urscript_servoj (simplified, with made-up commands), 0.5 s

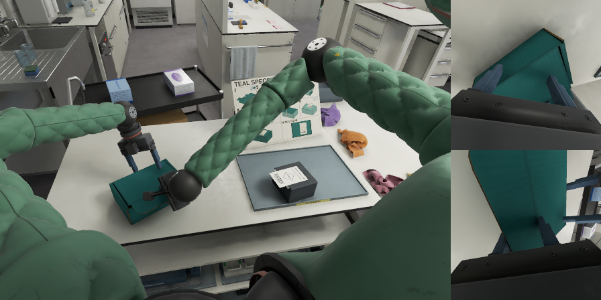R joints 91 10 -122 111 31 -67 20, 692 159 85, 65 18 -74, 72 19 67, 45. L joints 89 35 -113 80 114 -73 7, 841 192 91, -30 -18 -94, -46 -84 30, 86. Torso joints 820. Base. Camera 43 235 774, 72 -32 -62, -39 -92 2
right: servoj([1.5925, 0.1767, -2.1286, 1.9352, 0.5483, -1.1763, 0.3551])
right: rq_move(150)
left: servoj([1.5600, 0.6031, -1.9720, 1.3890, 1.9848, -1.2749, 0.1246])
left: rq_move(55)
set_torso([0.820])
set_base([0.000, 0.000, 0.0000])

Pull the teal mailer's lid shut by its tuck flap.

right: servoj([1.5935, 0.1770, -2.1278, 1.9387, 0.5538, -1.1787, 0.3526])
right: rq_move(151)
left: servoj([1.5645, 0.6029, -1.9776, 1.3996, 1.9682, -1.2663, 0.1426])
set_base([0.000, 0.000, 0.0002])
